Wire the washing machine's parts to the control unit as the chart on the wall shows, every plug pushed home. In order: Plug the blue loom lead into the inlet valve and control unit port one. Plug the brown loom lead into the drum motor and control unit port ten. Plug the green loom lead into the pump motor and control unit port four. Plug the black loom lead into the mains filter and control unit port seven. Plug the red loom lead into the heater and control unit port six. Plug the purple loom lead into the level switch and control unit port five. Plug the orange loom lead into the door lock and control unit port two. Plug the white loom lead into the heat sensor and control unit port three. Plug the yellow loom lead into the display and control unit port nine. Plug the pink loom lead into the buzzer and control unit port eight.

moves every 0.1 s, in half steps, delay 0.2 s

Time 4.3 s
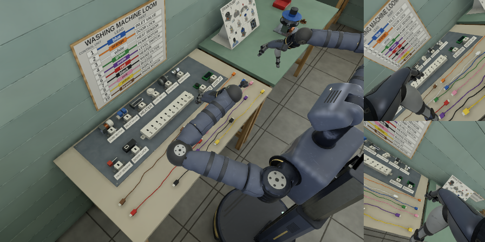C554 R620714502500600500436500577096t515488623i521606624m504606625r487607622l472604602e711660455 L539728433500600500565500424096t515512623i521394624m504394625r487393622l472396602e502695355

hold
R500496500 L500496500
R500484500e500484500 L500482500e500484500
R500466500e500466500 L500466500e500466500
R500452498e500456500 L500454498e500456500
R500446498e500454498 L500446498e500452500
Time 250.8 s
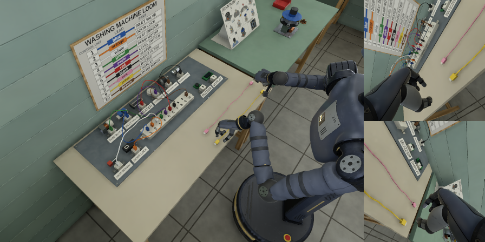C554 R627766512535584541425499566016t515525624i515569626m506543574r490540567l478539560e708737485 L556767416471589464575499434016t515475625i515431626m506457574r490460566l479461559e595745341

R526558527519500482500 L508558537476500523500e490472557
R520564521516498483500 L504562526479500520500e496476552
R513566513513498487500 L504564519484500517500e512490544
R509554506510500492500 L503554511489500510500
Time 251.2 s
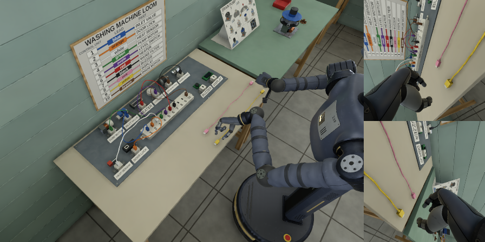C554 R635777520545572553424499566016t515525624i515569626m506543574r490540567l478539560e712734485 L557778426456573448576499435016t515475625i515431626m506457574r490460566l479461559e594741354

R505536503505500497500 L503538505495500505500
R502518500 L502518500
L500506500
hold
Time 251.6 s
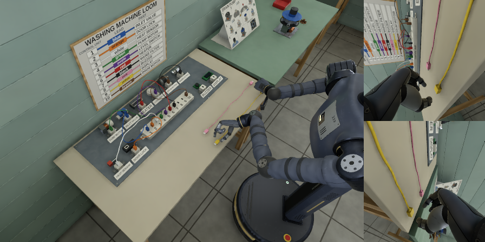C554 R637789522550564558424500565016t515525624i515569626m506543574r490540567l478539560e710737483 L558789429450564441576500435016t515475625i515431626m506457574r490460566l479461559e598740362

L500500500
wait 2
R502506499t500502500i500497500r500500499l500500499 L502506500t500496499i500503499
R507514498t500507498i500492498m500500498r500500498l500500498 L502514500500502500500t500492498i501508498m500500498r500500499l500500499
R507520498t500502499i500497499m500501500r500500499l501500500 L502520500t500497500i500502500m500500499r500500501l500500501
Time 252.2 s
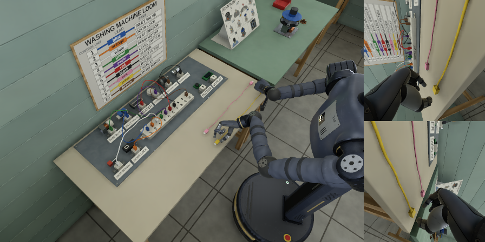C554 R637789522550564558424500565016t515525624i515569626m506543574r490540567l478539560e710737483 L558789429450564442576500435016t515475625i515431626m506457574r490460566l479461559e598740362

R505522497t500499500i500501500m500500501 L502524500t500495499i500505499m500500499r500500499l500500499
R502522499t500497501r500500501 L502522500t501492498i501508498m500500497r500500497l501500497
R502520499 L500520500t499504501i499498501m500500501r500500501l500500501
R502514500500500498500 L500516500i499494502r500500502l500500502
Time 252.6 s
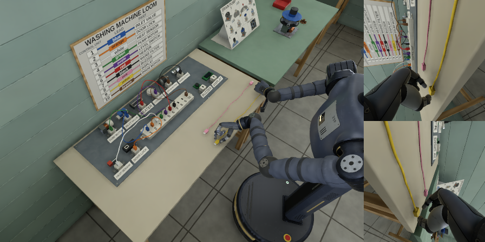C554 R639793522550564558424500565011t515528623i516565625m506544574r490540565l479539559e710738481 L558794429450564442575500434008t515470624i516436625m506457573r490460566l479461559e599741363

R500508500 L500514498t501507502i499494502l500500502
Lt501503500i500498500
Lt501501500
hold
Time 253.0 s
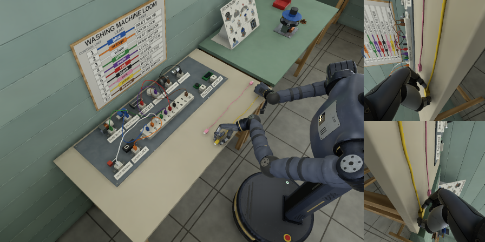C554 R639796522550564559424500565013t515526624i516566625m506543575r490540566l479539560e710739481 L558797429450564442575500434012t514473625i515434626m506457574r490460566l479461560e601742363

Lt501500500
R500502500t500503500i500497500 Lt501495500i500504500
Rt500504500
Ri500496500 Lt500495500i500505500
Rt500504500i500496500 Lt501495500i501506500
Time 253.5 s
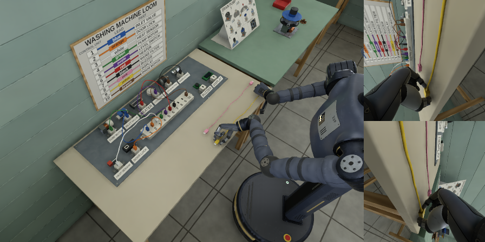C554 R639797522550564559424500565012t515528624i515566625m506543575r490540566l479539560e710739481 L558797429450564442575500434011t514472624i515434626m506457574r490460566l479461560e601742363

R500500500i500495500 Lt501495500i501506500
Rt500503500i500495500 Lt501495500i501507500
Rt500499500i500498499 Lt501496499i501507498
Rt500507498i501492497m500500498r500500499l500500499 Lt501489496i502514495m500500498r500500497l500499498
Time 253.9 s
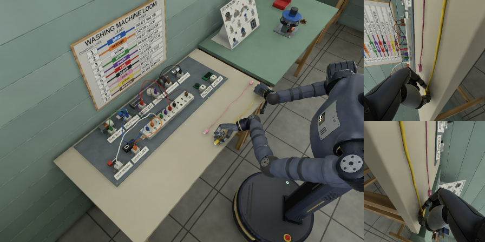C554 R639797522550564559424500565007t515531624i515562626m506543575r490540566l479539560e710739480 L558797429449564442575500434005t515467625i515437627m506457574r490460566l479461560e601742363

Rt501514496i502486495m500500497r500500497l500500497 Lt502482493i503520492m500500497l501500497
Rt502513496i502489496m500500497l501500497 Lt502481493m500500497r500500497l501500497
Rt501507498i501494498m500500497r500500497 Lt502480493i503520492m500500497r500500497l501499497
Rm500500497r500500497l501501497 Lm500500497r500500497l501500498
